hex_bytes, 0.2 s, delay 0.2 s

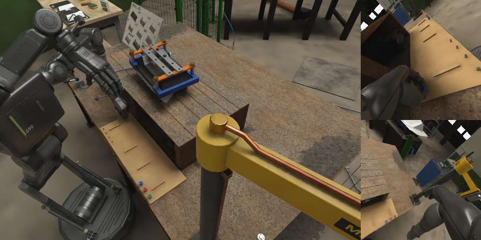R -272 451 595, 0 100 0, 94 0 -33, 96, tips 15 -12 123, 21 106 124, 4 106 125, -13 107 122, -28 104 102. L -439 1068 1066, 0 100 0, -74 0 67, 9, tips 16 -34 124, 24 -57 125, 6 -58 125, -10 -40 59, -21 -40 54. Base. Camera 1090, -4 73 69, 100 5 0

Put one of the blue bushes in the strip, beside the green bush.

8008008008008008000008008008008008008008008008008008008008008008008077FD782800800800FFF8008008008008008008008008007FA7F67F2800800800800800800
